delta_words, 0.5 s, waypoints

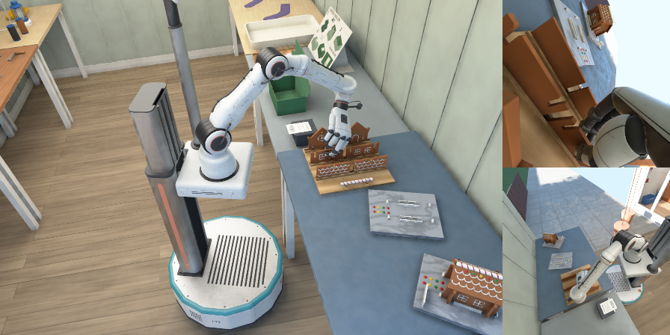R 260 1146 1307, -48 87 -13, 18 -4 -98, 5, tips 21 51 177, 34 78 179, 9 77 178, -14 57 94, -30 55 84. Base. Camera 1218, -5 68 73, 100 8 0

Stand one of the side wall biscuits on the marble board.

R right 2 up 54 near 2 tipaway 1 ccw 3 tipright 2 close 5t501512497i498493498m500496498r500501492l501501493 B500500500
